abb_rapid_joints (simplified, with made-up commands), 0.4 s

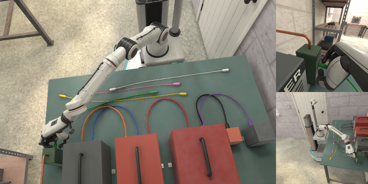R joints 43 53 41 -39 40 64, 727 -671 905, 52 -18 -84, -5 -98 17, 12, tips 24 43 155, 25 91 156, 9 63 95, -14 59 84, -31 56 76. Torso joints 310. Base. Camera 963 -173 2021, -40 -1 -92, 13 99 -7
MoveAbsJ [43.4,52.9,41.4,-38.7,40.2,63.5], v10, fine, tool0;
g_MoveTo 12.3;
Set_thumb [24.2,43.4,154.6];
Set_index [24.5,91.2,156.3];
Set_middle [9.3,62.7,95.5];
Set_ring [-14.3,58.9,83.9];
Set_little [-31.0,55.7,76.1];
Set_torso [310.1];
Set_base [0.0,0.0,0.0];

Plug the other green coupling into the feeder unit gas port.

MoveAbsJ [44.0,49.2,43.9,-35.8,41.9,57.2], v80, fine, tool0;
g_MoveTo 18.2;
Set_thumb [24.2,38.2,154.8];
Set_index [24.4,94.8,156.3];
Set_middle [8.3,61.6,104.6];
Set_ring [-14.3,58.0,90.8];
Set_little [-29.7,55.5,81.6];
Set_base [0.1,0.0,0.0];
